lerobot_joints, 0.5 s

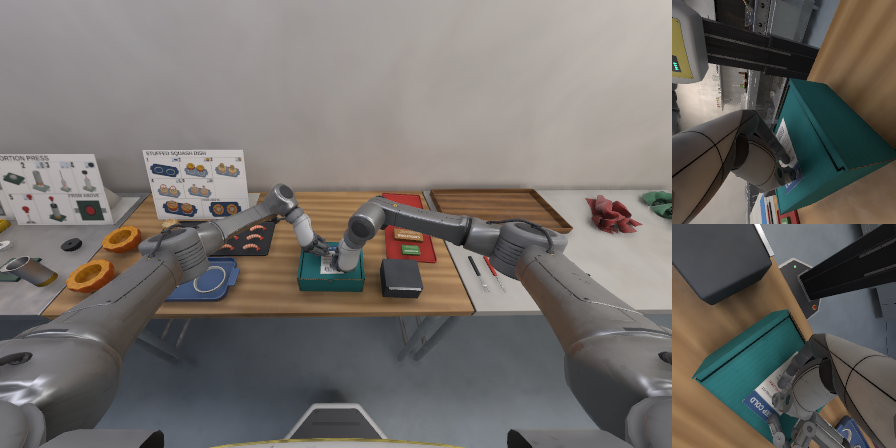R joints 57 35 -67 88 -106 64 44, 587 -6 1002, 62 41 -67, -74 2 -67, 1, tips 16 36 134, 18 61 134, 7 47 80, -11 43 72. L joints 56 27 -65 45 -58 86 9, 617 36 998, 13 -67 -73, 99 16 3, 0, tips 16 -38 135, 17 -62 136, 7 -47 80, -11 -44 72. Torso joints 924. Base. Head 0 46. Camera 134 0 1624, 70 0 -72, 0 -100 0
{"right_j1.pos": 56.6, "right_j2.pos": 35.4, "right_j3.pos": -67.4, "right_j4.pos": 87.8, "right_j5.pos": -106.4, "right_j6.pos": 64.2, "right_j7.pos": 43.8, "right_grip.pos": 1, "right_thumb_x.pos": 16.3, "right_thumb_y.pos": 36.5, "right_thumb_z.pos": 133.9, "right_index_x.pos": 17.6, "right_index_y.pos": 60.5, "right_index_z.pos": 134.2, "right_middle_x.pos": 6.6, "right_middle_y.pos": 47.0, "right_middle_z.pos": 80.4, "right_ring_x.pos": -10.6, "right_ring_y.pos": 43.1, "right_ring_z.pos": 71.6, "left_j1.pos": 56.0, "left_j2.pos": 27.4, "left_j3.pos": -65.2, "left_j4.pos": 45.1, "left_j5.pos": -58.2, "left_j6.pos": 86.0, "left_j7.pos": 8.9, "left_grip.pos": 0, "left_thumb_x.pos": 16.4, "left_thumb_y.pos": -38.0, "left_thumb_z.pos": 134.6, "left_index_x.pos": 17.1, "left_index_y.pos": -62.0, "left_index_z.pos": 135.8, "left_middle_x.pos": 7.2, "left_middle_y.pos": -47.3, "left_middle_z.pos": 80.0, "left_ring_x.pos": -10.6, "left_ring_y.pos": -43.8, "left_ring_z.pos": 71.5, "t1.pos": 923.5, "forward.pos": 0.0, "left.pos": 0.0, "turn_left.pos": 0.0, "pan.pos": -0.1, "tilt.pos": 45.8}

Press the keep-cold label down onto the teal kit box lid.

{"right_j1.pos": 55.3, "right_j2.pos": 36.7, "right_j3.pos": -68.4, "right_j4.pos": 94.6, "right_j5.pos": -109.3, "right_j6.pos": 64.7, "right_j7.pos": 49.5, "right_grip.pos": 7, "right_thumb_x.pos": 16.5, "right_thumb_y.pos": 36.4, "right_thumb_z.pos": 133.9, "right_index_x.pos": 15.3, "right_index_y.pos": 73.9, "right_index_z.pos": 137.5, "right_middle_x.pos": 6.2, "right_middle_y.pos": 47.0, "right_middle_z.pos": 79.6, "right_ring_x.pos": -10.6, "right_ring_y.pos": 43.1, "right_ring_z.pos": 71.7, "left_j1.pos": 56.0, "left_j2.pos": 26.7, "left_j3.pos": -65.6, "left_j4.pos": 43.6, "left_j5.pos": -58.4, "left_j6.pos": 86.0, "left_j7.pos": 8.4, "left_grip.pos": 0, "left_thumb_x.pos": 16.4, "left_thumb_y.pos": -40.0, "left_thumb_z.pos": 134.6, "left_index_x.pos": 17.0, "left_index_y.pos": -59.2, "left_index_z.pos": 134.9, "left_middle_x.pos": 7.1, "left_middle_y.pos": -46.5, "left_middle_z.pos": 79.3, "left_ring_x.pos": -10.6, "left_ring_y.pos": -43.8, "left_ring_z.pos": 71.6, "t1.pos": 922.6, "forward.pos": -0.1, "left.pos": 0.0, "turn_left.pos": 0.0, "pan.pos": -0.2, "tilt.pos": 45.7}
